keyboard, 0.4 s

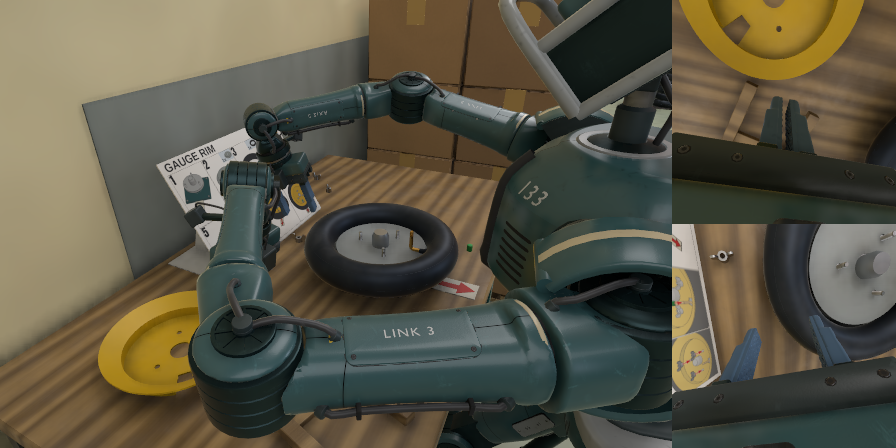R -92 422 855, 28 95 12, 93 -24 -26, 56. L -158 439 562, -15 99 8, 49 1 87, 6. Base. Camera 584, -1 48 88, 100 2 0

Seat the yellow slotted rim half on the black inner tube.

R> a66 f3 s78 i6 q32 j4 x17 L> a61 f23 s17 i3 q4 j6 z3
